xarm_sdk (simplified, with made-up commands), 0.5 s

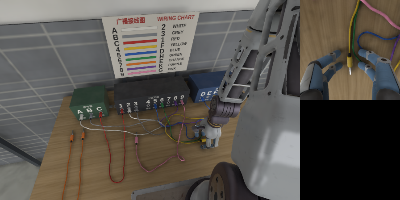R 519 -136 15, 0 1 -100, 100 4 0, 43, tips 18 -30 147, 18 29 147, -18 29 146, -18 -28 146. Base. Head -10 47. Camera 251 176 637, 68 -12 -73, -17 -99 0
arm.set_servo_cartesian([518.6, -135.7, 14.8, 179.9, -0.8, 92.1])
arm.set_gripper_position(290)
arm.move_thumb(18.1, -29.9, 146.7)
arm.move_index(18.4, 29.1, 146.8)
arm.move_middle(-18.4, 29.0, 146.3)
arm.move_ring(-18.4, -28.3, 146.3)
base.move(0.0, 0.0, 0.0)
head.move(-9.8, 46.8)

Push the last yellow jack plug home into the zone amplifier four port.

arm.set_servo_cartesian([518.1, -123.5, 14.1, 181.2, -1.4, 92.0])
arm.set_gripper_position(192)
arm.move_thumb(18.4, -22.7, 146.7)
arm.move_index(18.4, 23.7, 146.8)
arm.move_middle(-18.4, 20.0, 146.7)
arm.move_ring(-18.4, -22.4, 146.8)
base.move(0.0, 0.1, 0.0)
